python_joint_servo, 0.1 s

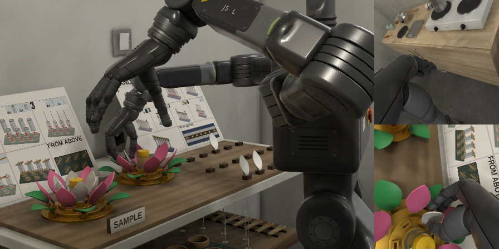R joints 85 42 -87 77 86 -62 -3, 575 -224 83, -14 -14 -98, 78 59 -20, 15, tips 15 32 124, 24 62 126, 6 62 126, -10 40 62, -21 39 57. L joints 67 119 -28 137 97 -86 56, 243 424 316, 0 0 -100, -87 -50 0, 96, tips 15 12 123, 21 -106 124, 4 -106 125, -13 -107 122, -28 -104 102. Torso joints 316. Base. Camera -193 1332 504, 34 -92 -19, -94 -34 -3
right.servo_j([1.487, 0.738, -1.524, 1.349, 1.496, -1.083, -0.049])
right.gripper.move(0.015)
right.move_thumb(0.015, 0.032, 0.124)
right.move_index(0.024, 0.062, 0.126)
right.move_middle(0.006, 0.062, 0.126)
right.move_ring(-0.010, 0.040, 0.062)
right.move_little(-0.021, 0.039, 0.057)
left.servo_j([1.162, 2.071, -0.493, 2.387, 1.686, -1.507, 0.986])
left.gripper.move(0.096)
left.move_thumb(0.015, 0.012, 0.123)
left.move_index(0.021, -0.106, 0.124)
left.move_middle(0.004, -0.106, 0.125)
left.move_ring(-0.013, -0.107, 0.122)
left.move_little(-0.028, -0.104, 0.102)
torso.move(0.316)
base.move(0.000, 0.000, 0.000)

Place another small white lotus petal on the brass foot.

right.servo_j([1.497, 0.734, -1.525, 1.345, 1.502, -1.090, -0.049])
right.move_thumb(0.015, 0.031, 0.124)
right.move_index(0.023, 0.061, 0.126)
right.move_ring(-0.010, 0.039, 0.064)
right.move_little(-0.021, 0.040, 0.059)
left.servo_j([1.163, 2.072, -0.499, 2.390, 1.683, -1.504, 0.987])
torso.move(0.317)
